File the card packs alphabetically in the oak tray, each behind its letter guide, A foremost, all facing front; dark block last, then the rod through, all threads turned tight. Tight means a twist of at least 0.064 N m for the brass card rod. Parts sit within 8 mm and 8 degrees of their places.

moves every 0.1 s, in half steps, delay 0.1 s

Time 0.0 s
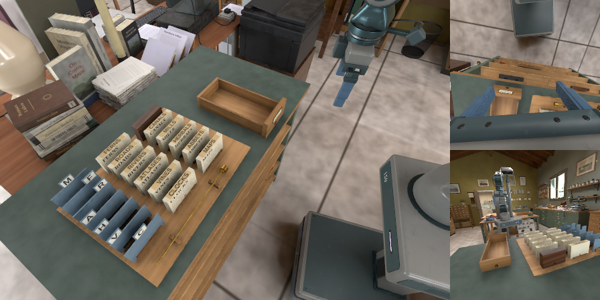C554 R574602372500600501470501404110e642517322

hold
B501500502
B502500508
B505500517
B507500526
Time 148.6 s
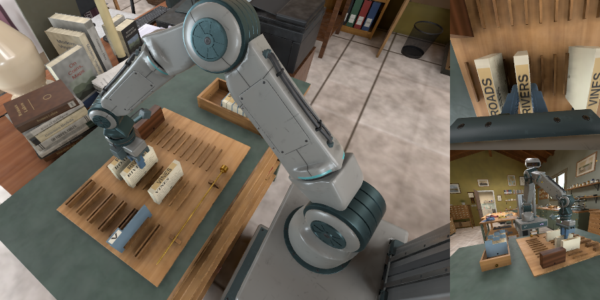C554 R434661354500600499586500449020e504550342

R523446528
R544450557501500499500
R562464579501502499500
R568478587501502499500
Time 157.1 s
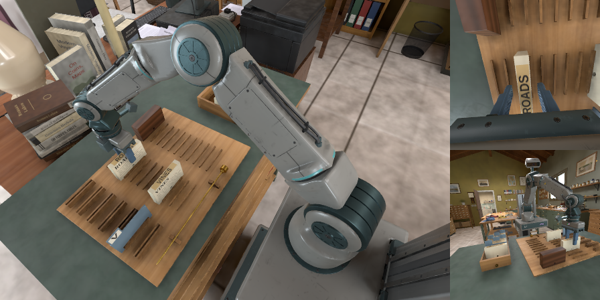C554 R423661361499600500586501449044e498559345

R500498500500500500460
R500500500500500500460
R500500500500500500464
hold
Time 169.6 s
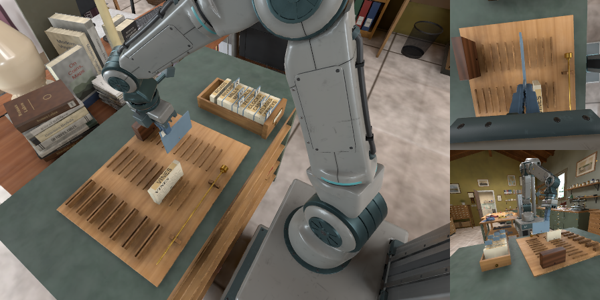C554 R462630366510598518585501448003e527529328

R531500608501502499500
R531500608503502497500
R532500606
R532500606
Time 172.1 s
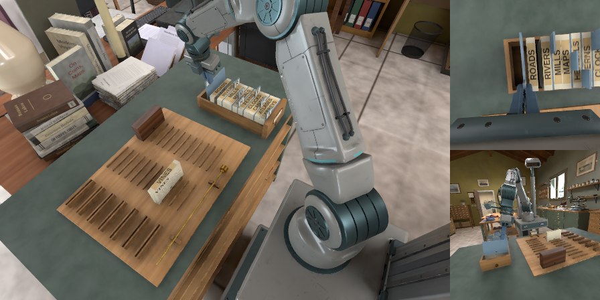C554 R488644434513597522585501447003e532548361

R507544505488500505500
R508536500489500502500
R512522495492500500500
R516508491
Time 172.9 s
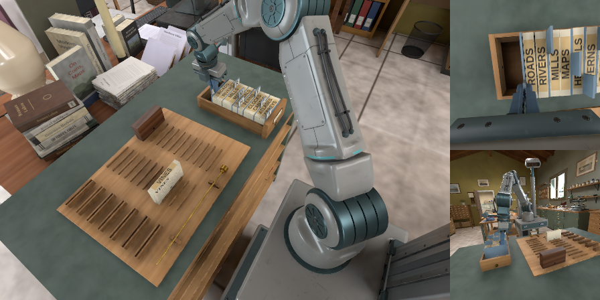C554 R492652433511598514585498447003e535552365

R501500499509500516500
R501504499512500519500
R500504500511500517500
R500504500508500512500
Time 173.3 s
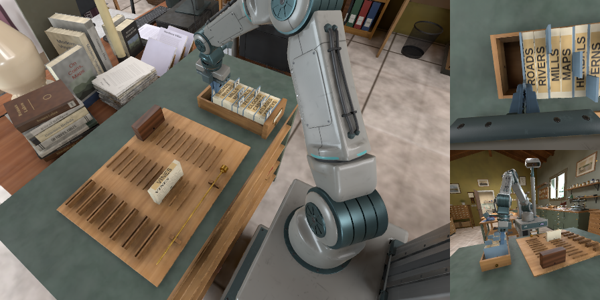C554 R493653432501598521584511447003e538548363

hold
hold
R500500500
hold
hold
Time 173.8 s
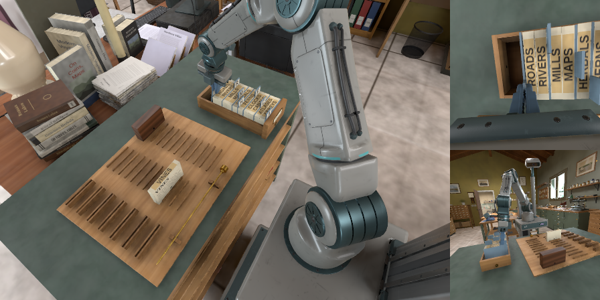C554 R493653432497597523584515447003e540546362

R500500500500500500519
hold
hold
hold
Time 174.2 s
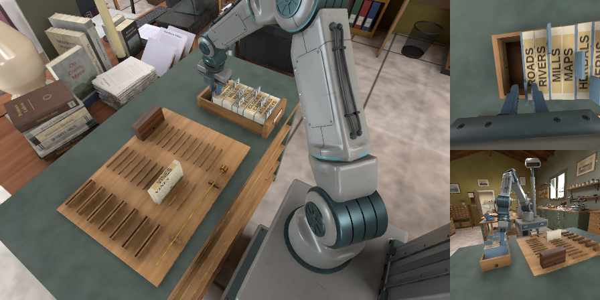C554 R493653432497597523584515447022e540547362

R499496499
R500476500
R497456494
R487446468499500501500
R473452435496500501500
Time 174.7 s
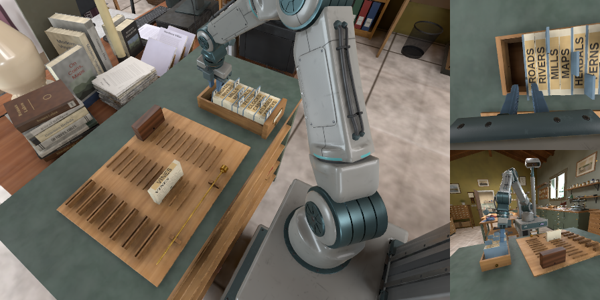C554 R492647431497597523584515447022e541545361

R463472409493500498500
R458492395493498498522
R457504390492498500500
R457504390492498500500
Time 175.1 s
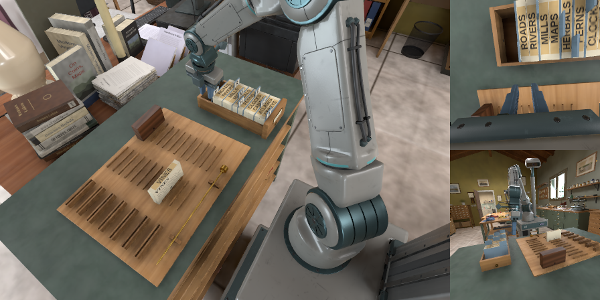C554 R485643412497598519584513448036e540537351

R457504390490500498500
R455504389490500498500
R455504389492498500500
R455502389492498500500
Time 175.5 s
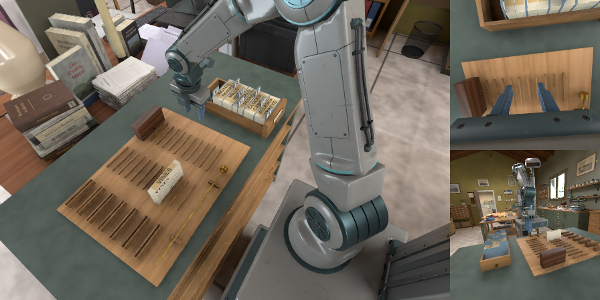C554 R476644389498599513585509447044e536533343

R455504392492498500500
R455504392490498498500
R457504390490498498500
R457504390492498500500
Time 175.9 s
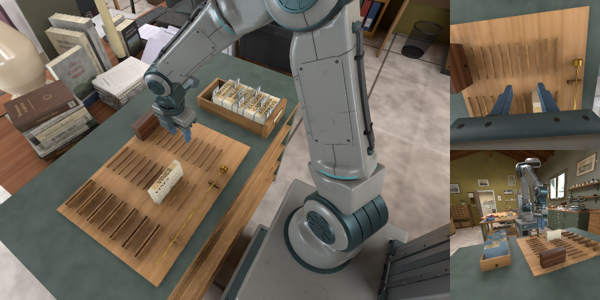C554 R467644367498600507585505448044e532531336

R457504393492498500500
R459504402492498500500
R469502422
R480502448497500500500
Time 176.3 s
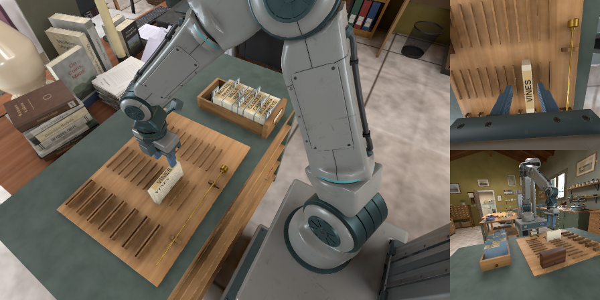C554 R459645345499600502586502449044e527530331

R490500474497500500500
hold
R500500500
hold
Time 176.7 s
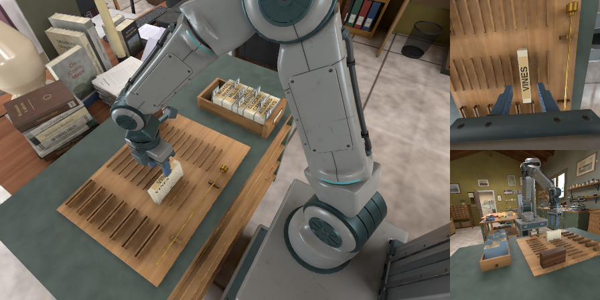C554 R457645340499600500586501449044e525530329

R500504500
R500520503
R501538504499500499500
R503556503
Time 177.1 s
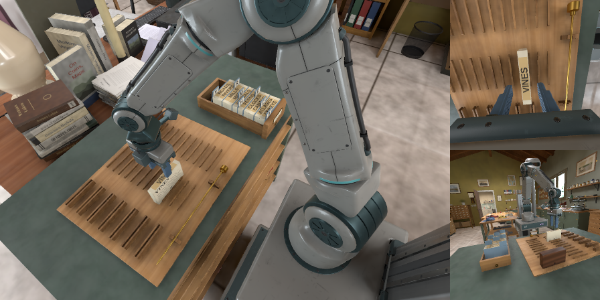C554 R457648340499600500586501449044e524531330

R501562501
R500556500
R500540500
R500522500
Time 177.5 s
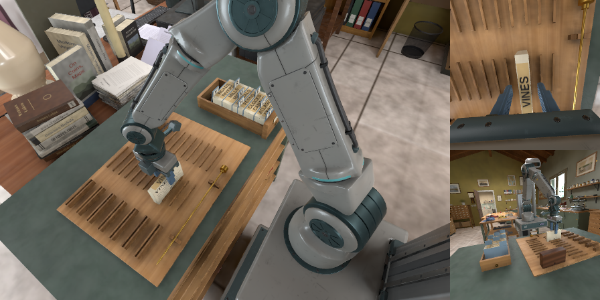C554 R457660341500600499586500449044e518536334

hold
hold
R500498500500500500460
R500500500500500500460
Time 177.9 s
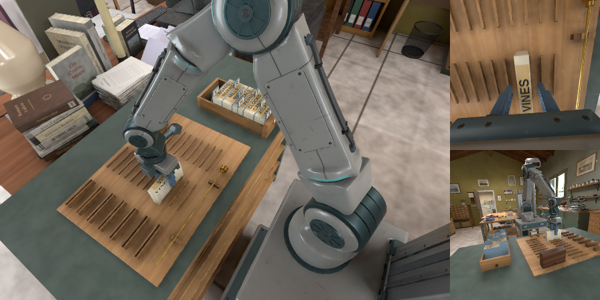C554 R457661341500600500586500449044e516537335

R500500500500500500463
hold
R500496500
R500476500
R501454507e527482497
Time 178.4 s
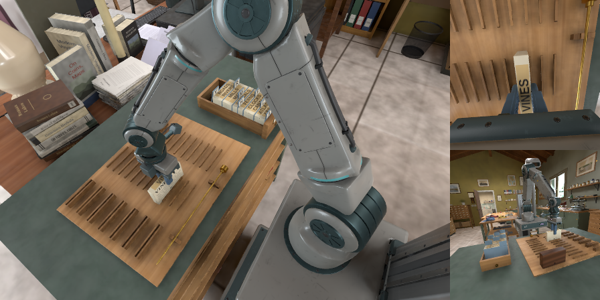C554 R457661341500600499586500449019e516537335

R507444540
R514450577501500499500
R518466603
R519478610503502497500
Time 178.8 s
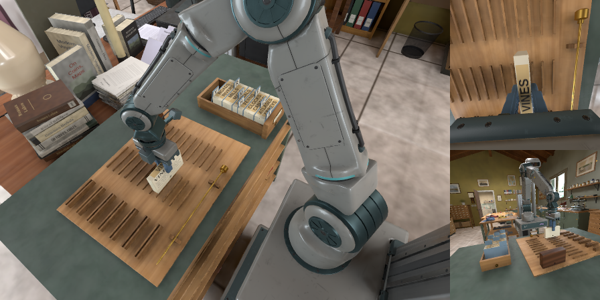C554 R459651348500600500586500449019e523534336

R520486614
R520486617504502499500
R520488617
R519488616504500499500
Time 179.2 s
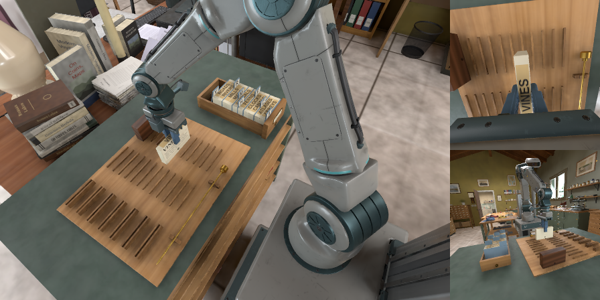C554 R462648372501600502586500448020e527536343

R519486616
R520486614504502499500
R525488616
R528490613504502499500
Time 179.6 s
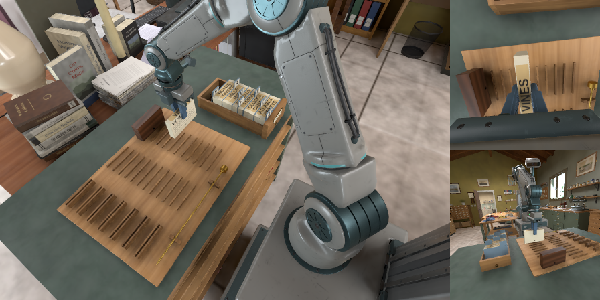C554 R466645396502600504585500448020e529542352

R535492612
R545496608504500499500
R555502604
R561506599
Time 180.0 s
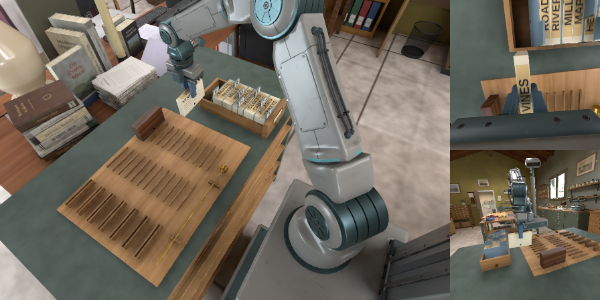C554 R473643419503600506585500447020e531549362

R562506595503502500500
R558506588504502499500
R544504568
R529504547
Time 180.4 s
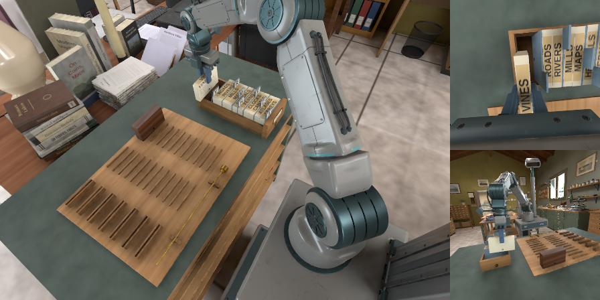C554 R485645439504600507584501446020e535557370

R513500523
hold
hold
R501500499
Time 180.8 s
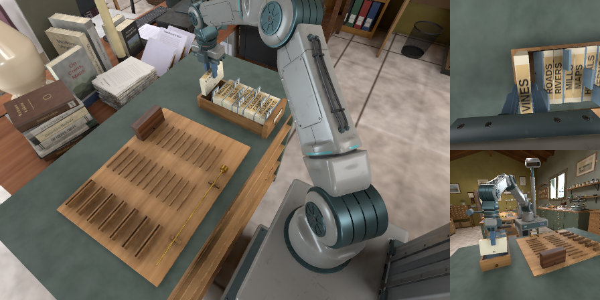C554 R489645446504600508584501446020e536560373

hold
R500510497
R497518497
R496524496
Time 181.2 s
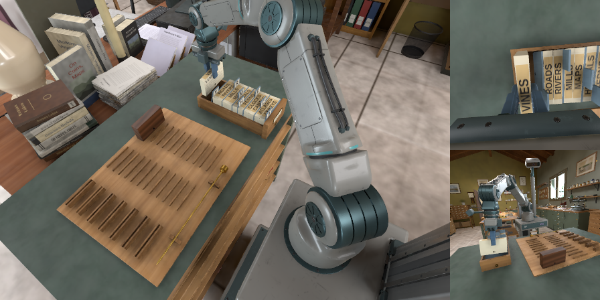C554 R489646445504600508584501446020e536560373

R496524496
R499530496497500503500
R501536501491500505500
R503544503488500508500
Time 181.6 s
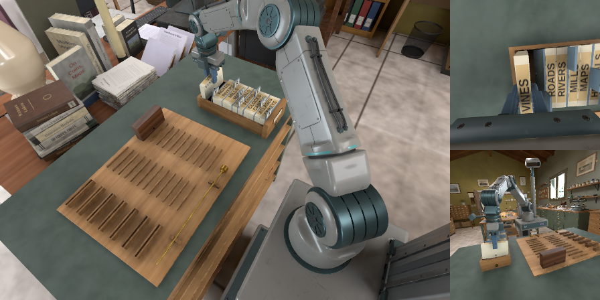C554 R489651445504600508584501446020e535562374

R507546502490500507500
R516530494
R523514487499500501500
R520504487
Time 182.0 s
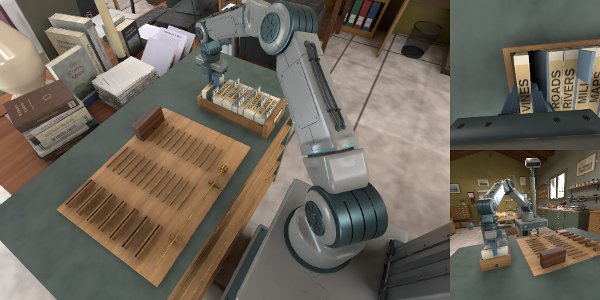C554 R491660445500600501584501446020e538568378

hold
R500504500
R499506501
R499504501
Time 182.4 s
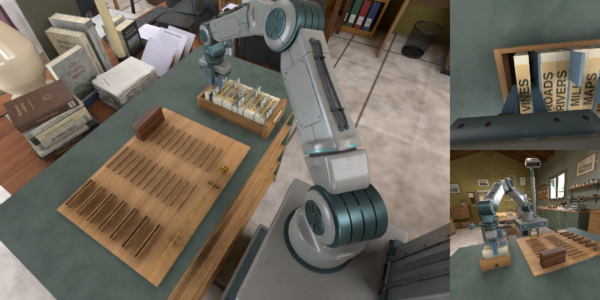C554 R493661443499600501584501446020e539566377

R499500501
hold
hold
R500500500500500500510
R499500499500500500505
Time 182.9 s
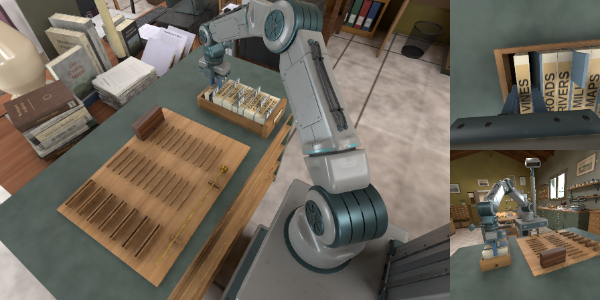C554 R493661444499600501584501446020e539567378

R500496497
R501476499
R500456500
R496452504
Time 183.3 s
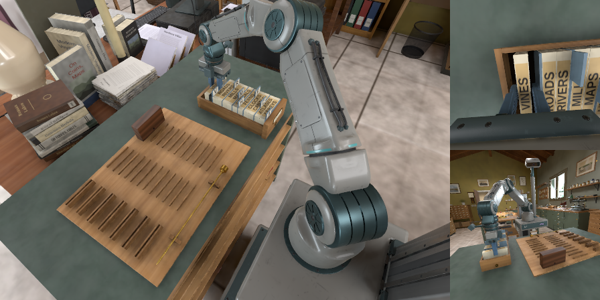C554 R493660443499600501584501446025e539566377

R487464506
R468482521
R452498530
R461522525
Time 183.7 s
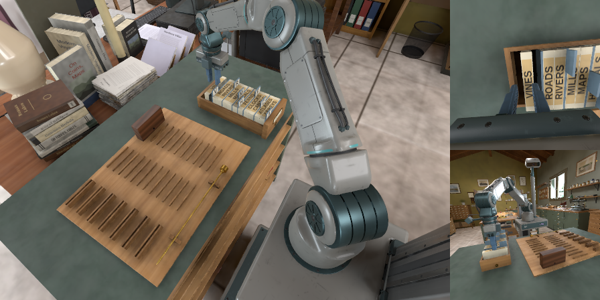C554 R490652445499600501584501446025e537565376

R480538513
R503538500
R510532493
R517520489
